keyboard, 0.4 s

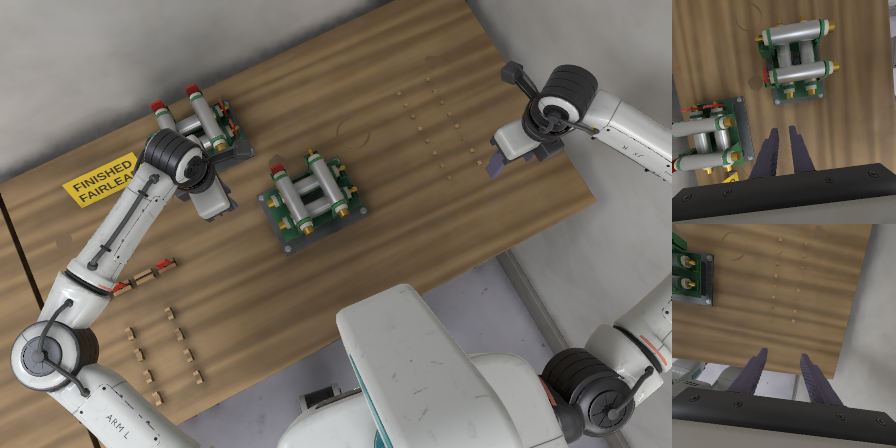R 303 949 347, 0 100 0, 89 0 46, 60. L -206 997 294, 9 99 5, 46 1 -89, 20. Base. Camera 1128, 0 97 24, 100 1 0

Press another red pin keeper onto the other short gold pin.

L> a71 f19 s53 i2 l4
